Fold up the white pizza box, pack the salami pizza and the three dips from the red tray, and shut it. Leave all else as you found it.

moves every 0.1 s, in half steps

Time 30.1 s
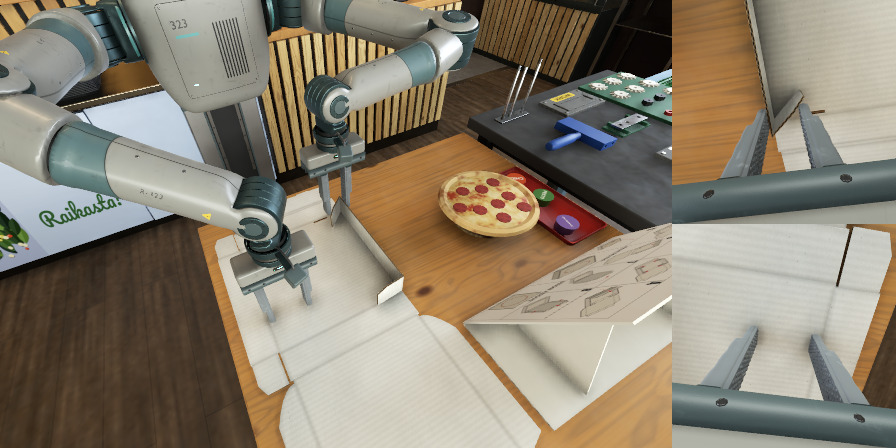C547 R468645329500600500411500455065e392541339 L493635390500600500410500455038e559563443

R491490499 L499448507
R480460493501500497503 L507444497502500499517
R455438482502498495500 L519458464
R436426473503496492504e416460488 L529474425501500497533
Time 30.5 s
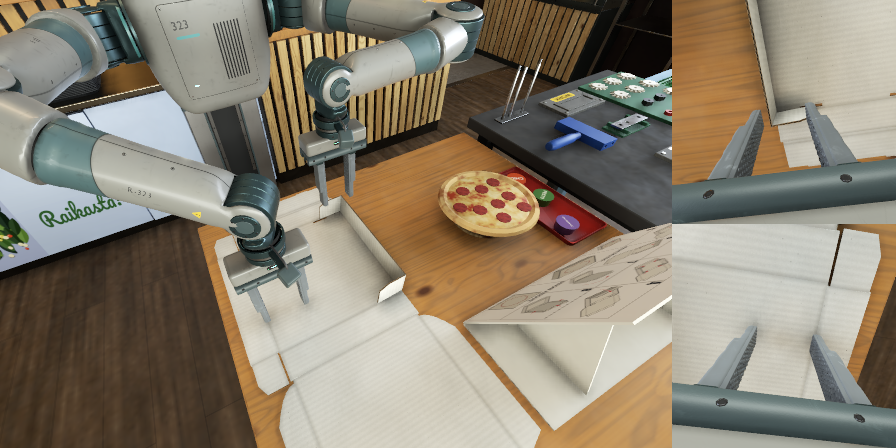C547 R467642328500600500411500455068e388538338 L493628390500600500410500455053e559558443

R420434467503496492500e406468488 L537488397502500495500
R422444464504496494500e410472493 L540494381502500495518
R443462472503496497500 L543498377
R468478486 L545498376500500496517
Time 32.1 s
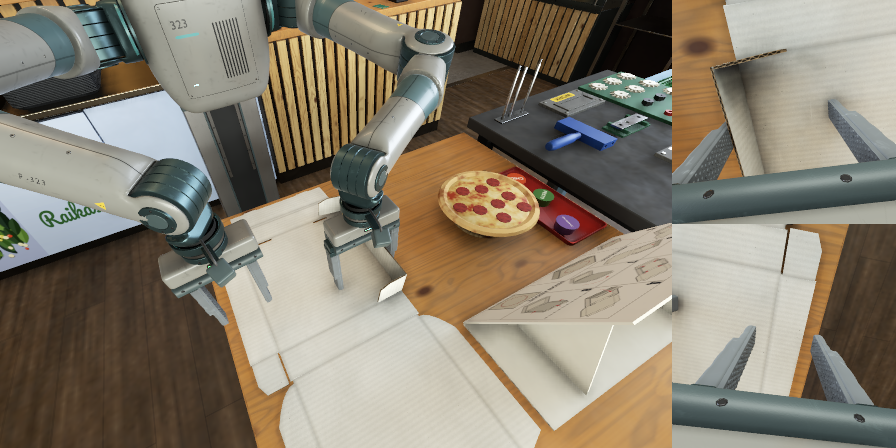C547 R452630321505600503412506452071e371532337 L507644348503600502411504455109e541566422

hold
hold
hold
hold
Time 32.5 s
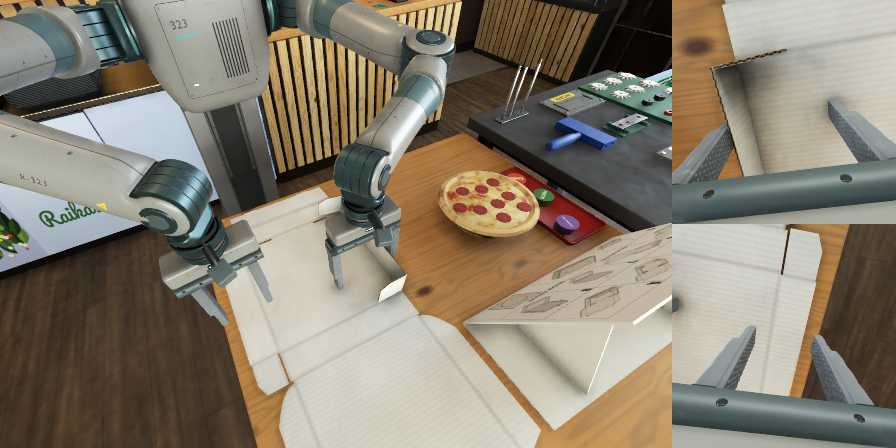C547 R452630321505600503412506452071e371532337 L507644348502600501410502455109e542566423

hold
hold
R500500500
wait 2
R499548498
R499588498
R497592499
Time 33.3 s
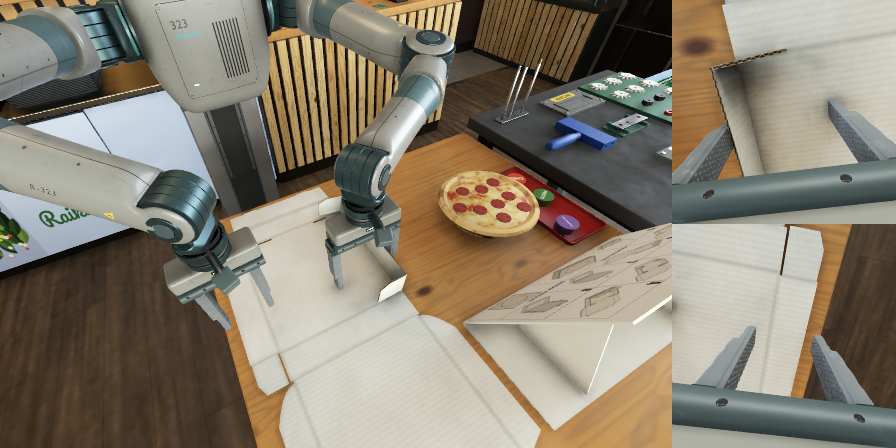C547 R452633321505600503412506452071e372536336 L507644348502600501410502456109e542567423

R499562498e516534497
R500534500e511516500
R501520502e511512500
R507512506
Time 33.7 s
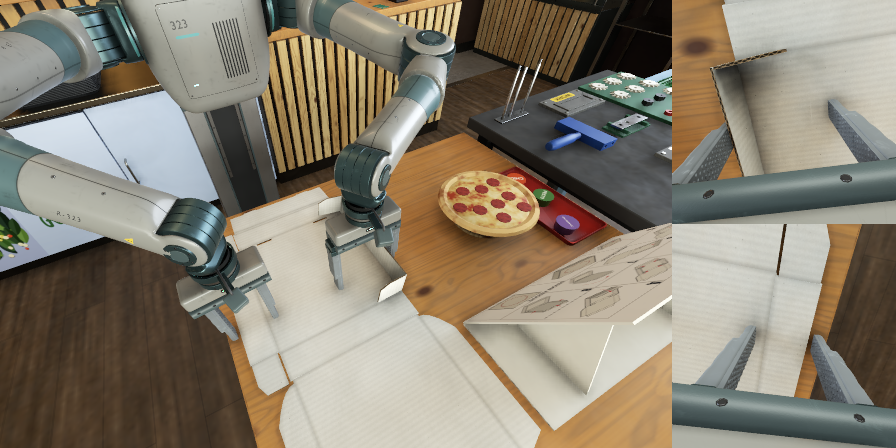C547 R452645321505600503412506452071e373541336 L507644348502600501410502456109e542567423

R514506507
R523506512
R528504514498500496500
R523504512487500490500
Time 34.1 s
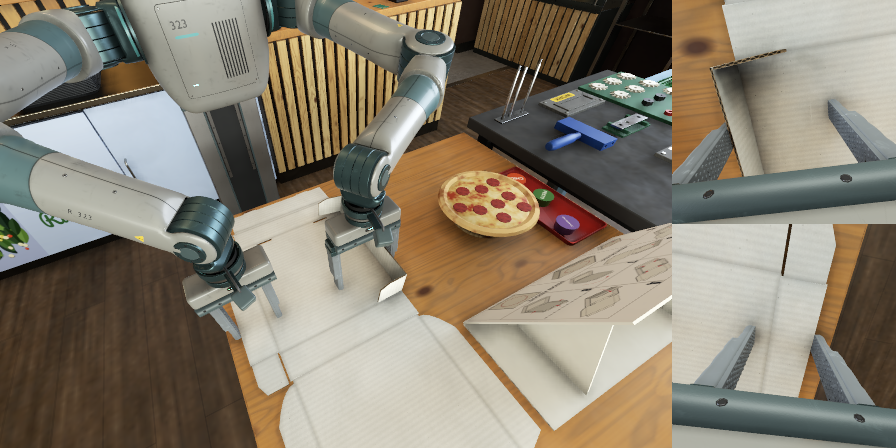C547 R454645322503600502412504452073e376541336 L507644348502600501410502456109e542567423

R519500509474500481500
R517498510467500473500
R515496511466502471500
R515492511473504468500e446516495
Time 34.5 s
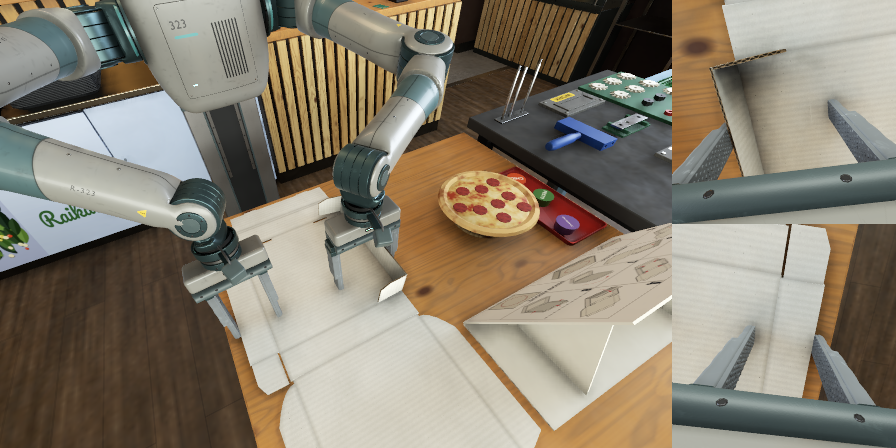C547 R454644322513598483412504453073e372537336 L507644347502600501410503456109e542567423

R515488511483506466500
R515484509498506464500
R513482510509502466500
R513476510513500470500
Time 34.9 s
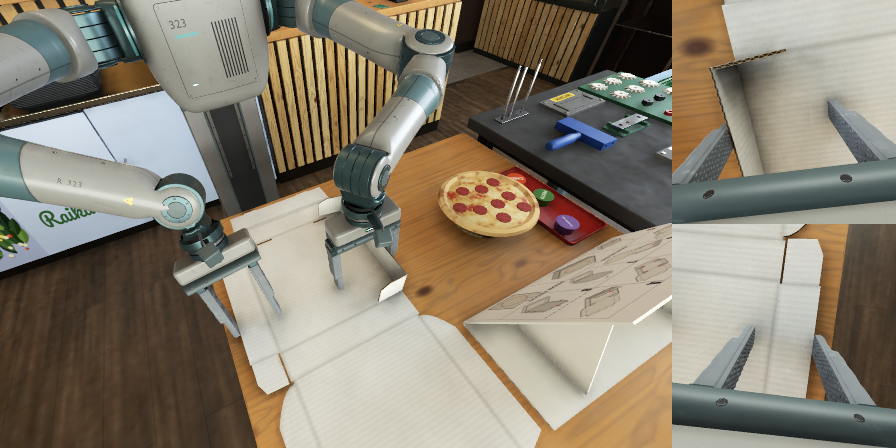C547 R454643321528593475411515456073e360540335 L507644347502600501410503456109e542566423

R514472512512498477500
R515468511
R516466513
R522464515507498497500
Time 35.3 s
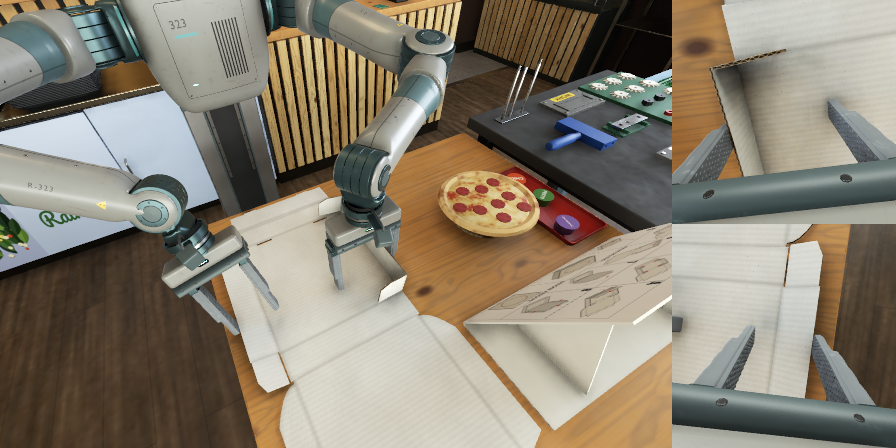C547 R455639321535591479413524457072e354541336 L507644347502600501410502456109e542566423

R524462516509498501493
R529466518514496503500
R537470521519494505488e539478501
R543480523524492509500
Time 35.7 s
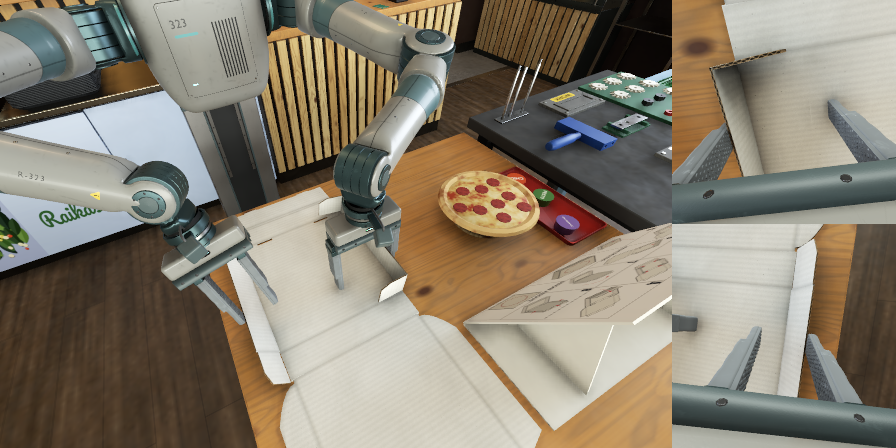C547 R456634323533593484413524457057e357537336 L507644348502600501410503456108e542566423

R550492524528492514489
R550504524528492519500
R547516523528492519494
R543528523522492515500
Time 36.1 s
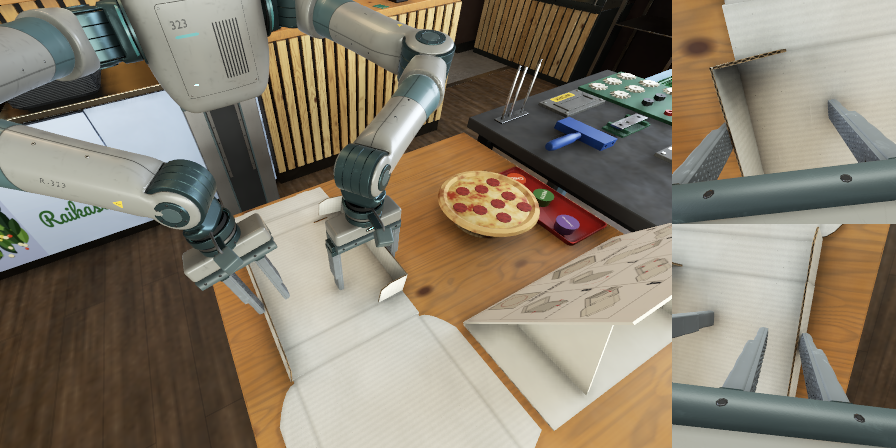C547 R464633326522597501412521457041e370537336 L507644348502600501410502456109e542566423

R540540522517494508500
R531550517
R523554512
R512548508502500499500
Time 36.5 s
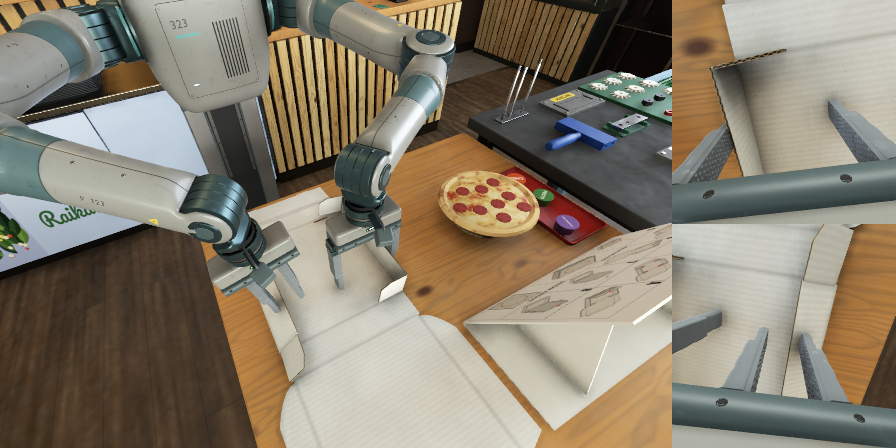C547 R469637329518598509412520456040e378542336 L507644348502600501410502456109e542566423

R509548505
R506546504
hold
hold
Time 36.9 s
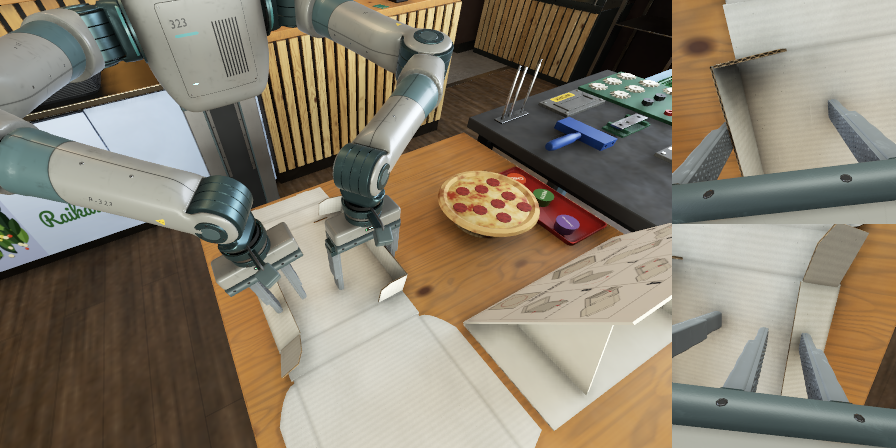C547 R470639329517598508412519456040e380543336 L507644348503600501411503455109e541567423

hold
hold
hold
hold
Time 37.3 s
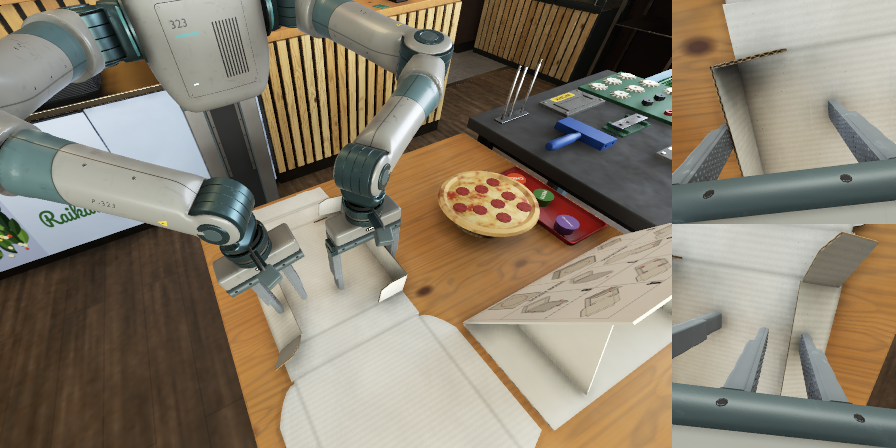C547 R470639330517598509412519456040e380544336 L507644348502600501411502455109e542567423

hold
hold
hold
hold
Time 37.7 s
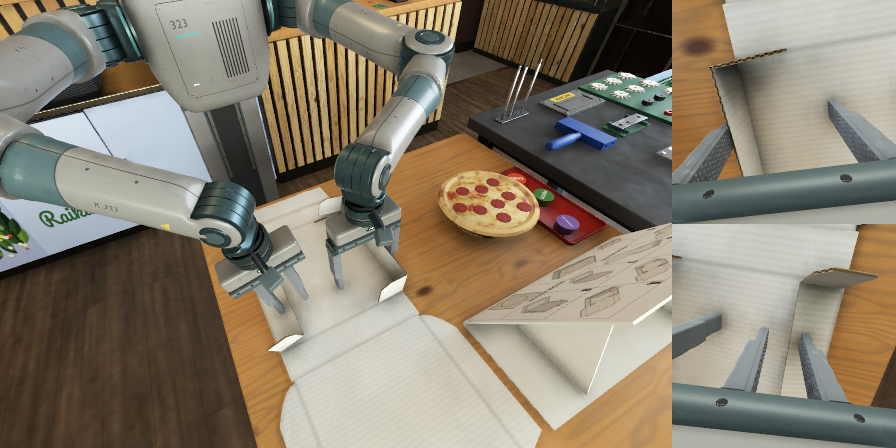C547 R471641330518598509412520456040e380544336 L507644348502600501411502455109e542567423

hold
L499520503
R497522499 L499520503504500494492
R495512498e500500500 L496520502
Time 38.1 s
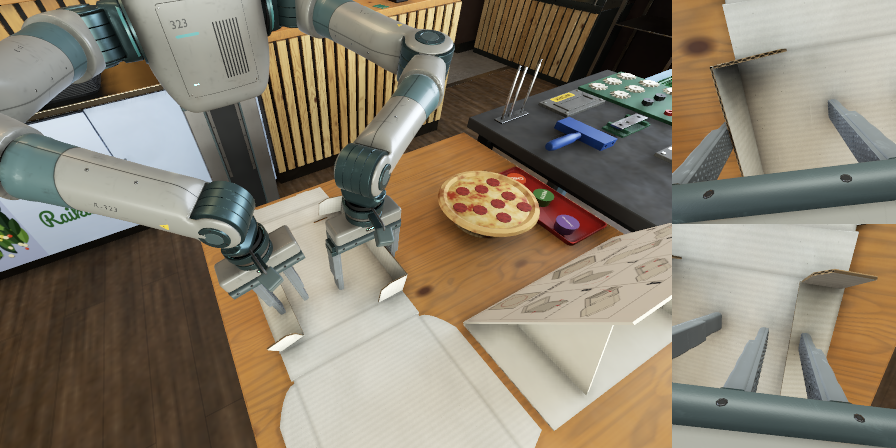C547 R471641330518598509413520456039e380544336 L506644347502600500411502455102e542567423

R492498497500500500500 L496520502
R481484491498500505500
R470470487495500509500
R459468481491500515500
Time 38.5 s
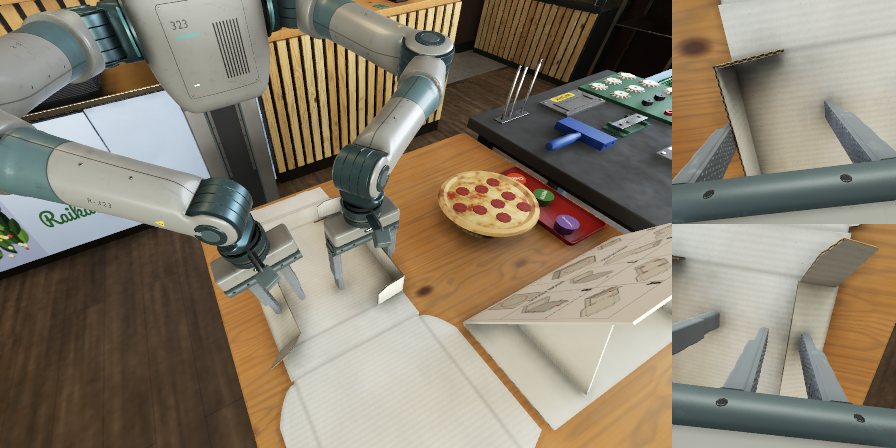C547 R469638329516598508412518456040e379541336 L506644347502600501411502455100e541567422

R454468474491500519500
R463454455490500522500
R474440433489500520490
R479448409494500511500e522480506
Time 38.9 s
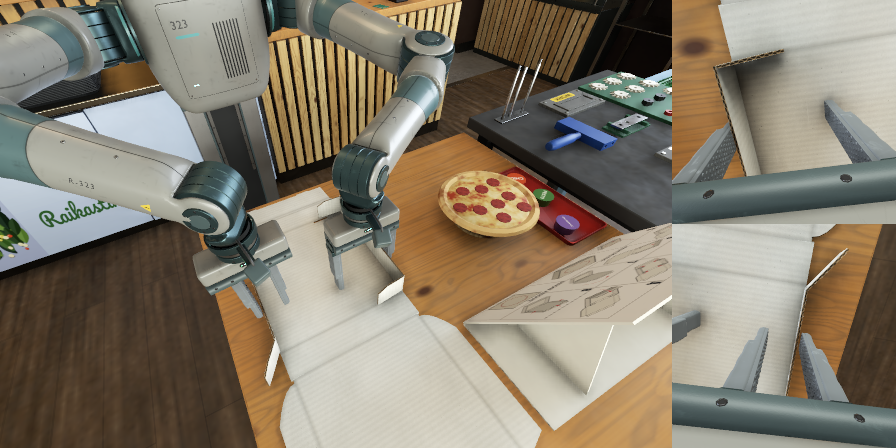C547 R462631322505600502411506455032e380535337 L506644347502600501411502455100e541567422

R475472395499500503489
R470494384502500495500
R467506382504500489491
R467510382504500489500
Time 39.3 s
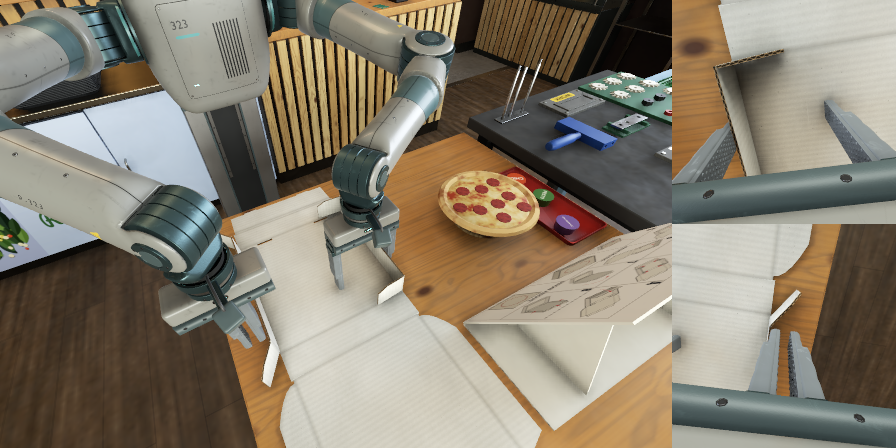C547 R459627306505600503411506455012e380538337 L506644347502600501411502455100e541567422

R469516387503500488500
R481552421505502487500
R499588461506502484508e514576498
R532586493509500481500 Le486502488
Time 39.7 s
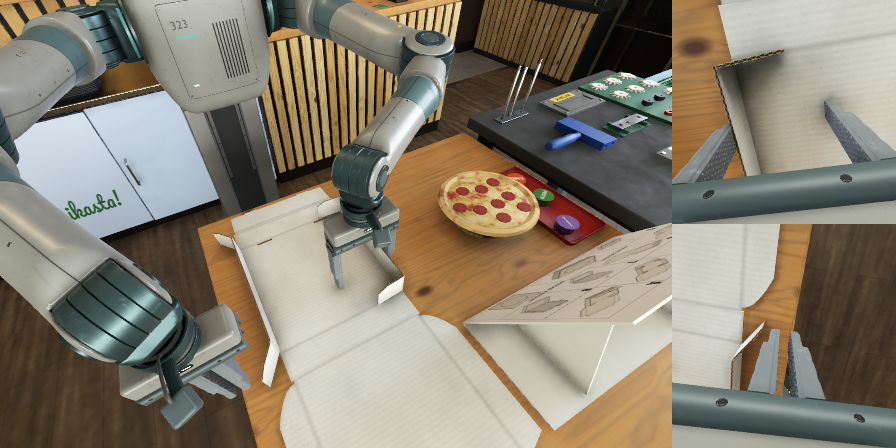C547 R455635289513599508412515456019e381548336 L506644347502600501411502455100e541567422

R562556508508500479513
R577524517506500484500
R576508526501500493520
R558498534494500507500
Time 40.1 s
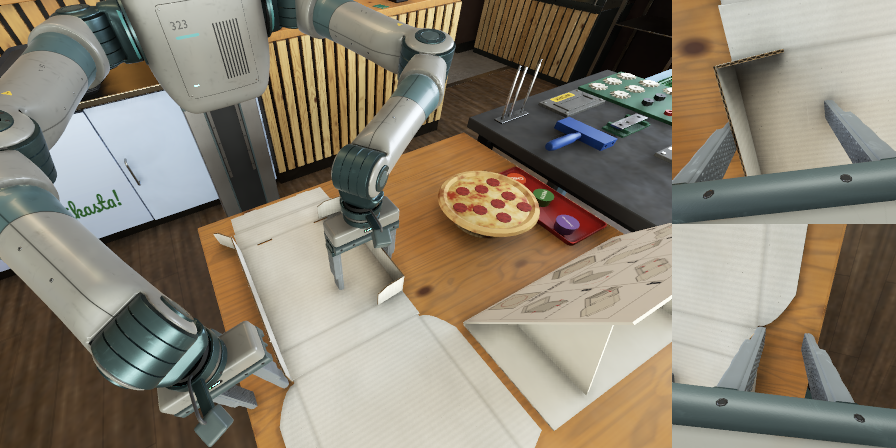C547 R466642291522597512413525457052e388556338 L506644347502600501411502455100e542566422

R538486538488500518508
R520478542485500526500
R509474546485500530500
R499478553488500527500
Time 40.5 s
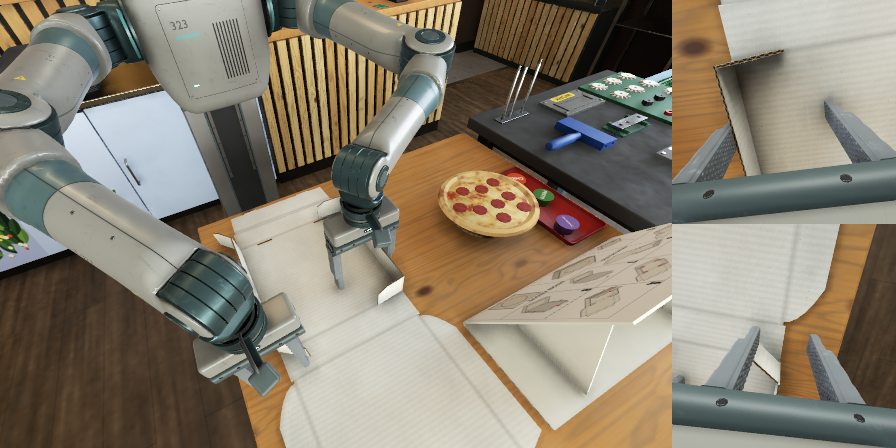C547 R471639298510599504411511455060e395549339 L506644347502600501411502455100e541566422

R490482559490500522494e516456506
R477490553e487460499
R465494545498500505490
R460498543
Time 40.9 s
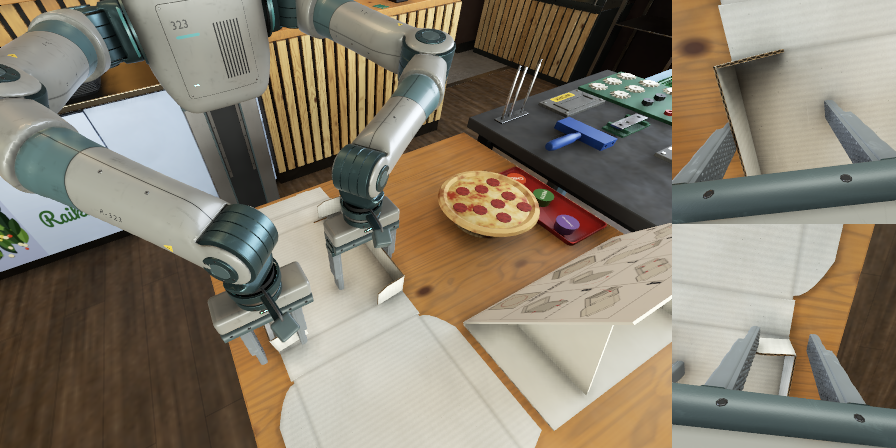C547 R468637307500600499411500455060e393542339 L506644347502600501411502455100e541566422

R462500544503500501469
R475500539
R487500530501500502460
R493500520
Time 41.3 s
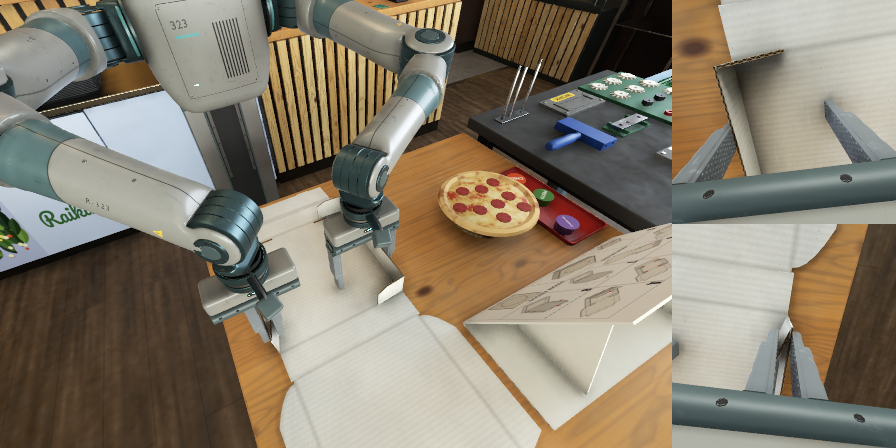C547 R463637313500600500411500455008e388539338 L506644347502600501410502455100e541566422

R497500519500500500518
R503500516
R511500511502500499511
R520500502
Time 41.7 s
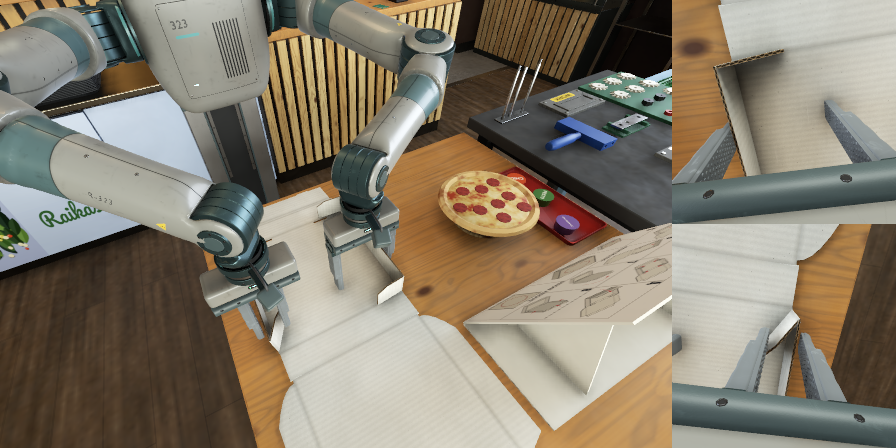C547 R464637315500600499411500455038e387538338 L506644347502600501410502456100e541566422

R525500493
R525496483
R523492477
R514478481e520494507
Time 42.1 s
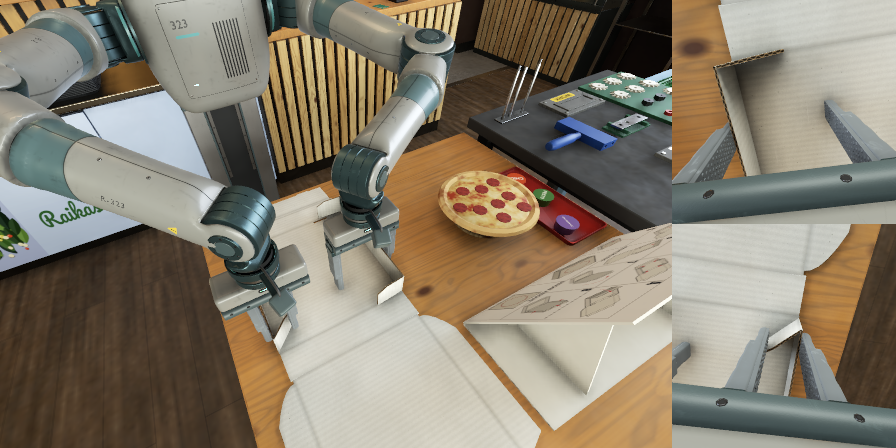C547 R468636314500600500411500455038e391540339 L506644347502600501410502455100e541566422

R508462488
R499446494
R489442500500500500497
R464460528
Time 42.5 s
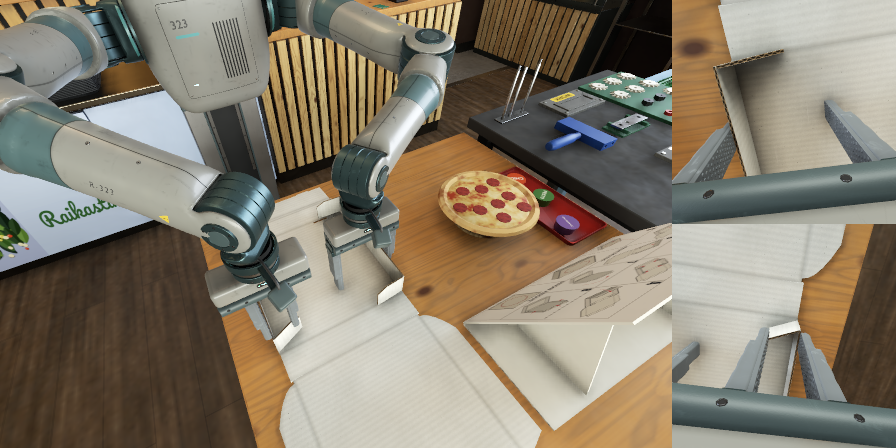C547 R468629312500600500411500455038e391536339 L506644347502600501411502455100e541566422

R436482560501500497493e424464489
R416498584502500495500e403466487
R407502594504500494489e391470490
R407504598504500494500e397476494
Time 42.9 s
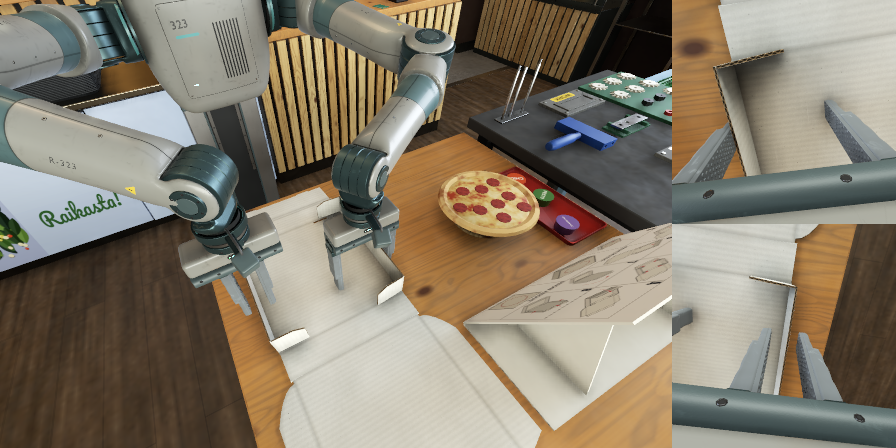C547 R457627323502600500411502455027e377529338 L506644347502600501411502455100e541566422

R407506598505500496497e403482498
R407506598505500496500e405486501
R407506598505500496496e408490504
R407504598505500496500e409494506
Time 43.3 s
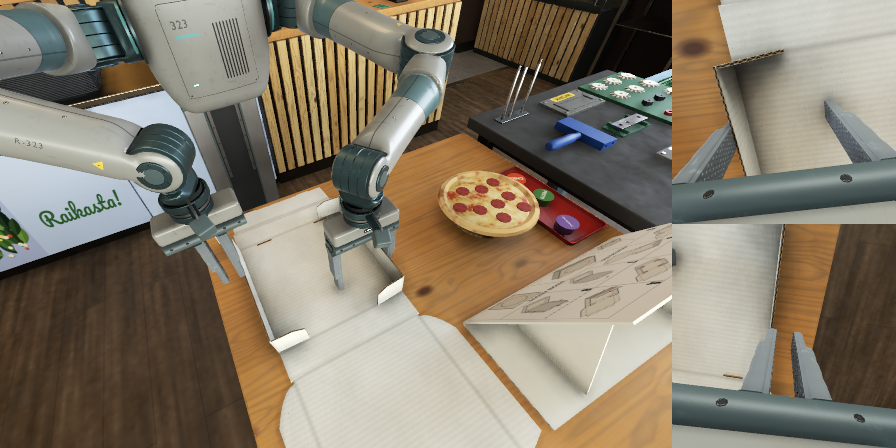C547 R441628339506600501411506455020e360526338 L506644347502600501411502455100e541566422

R407504598507500495496e408496509
R407504598507500495500
R407506598505500496497
R407506598505500496500
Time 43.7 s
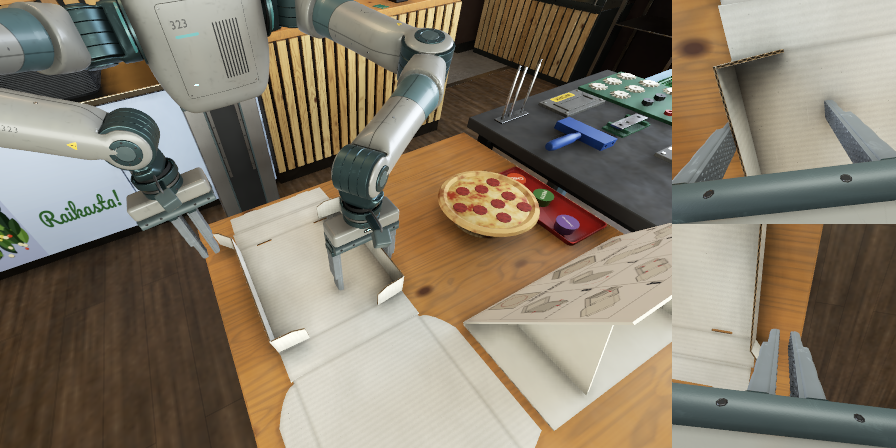C547 R428628354509600503411509456013e344525340 L506644347502600501410502455100e541566422

R414504593505500496500e413536515
R438502568e433536511
Re463526505
hold
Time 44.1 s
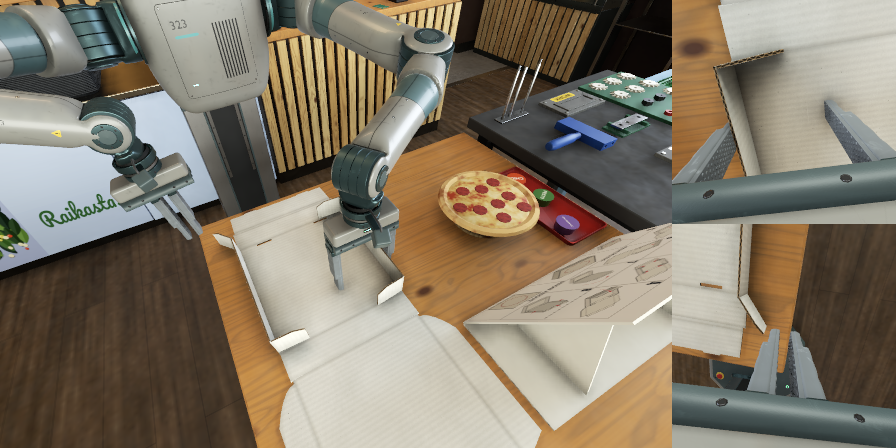C547 R414629368511599505411512456013e332530342 L506644347502600501411502455100e541566422

hold
hold
hold
R503546501502500495500
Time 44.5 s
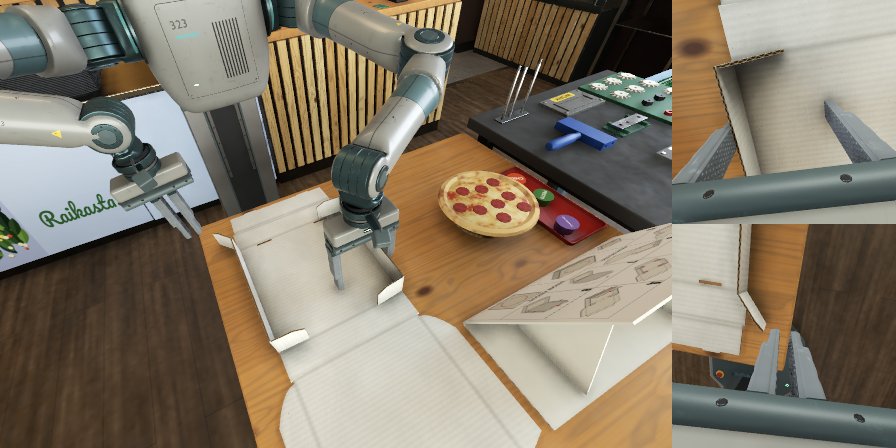C547 R414629368511599505411512456013e331530342 L506644347502600501411502455100e541566422

R509584507506500489507
R526586526510500483500
R547554543510500478512
R561522552e543532484
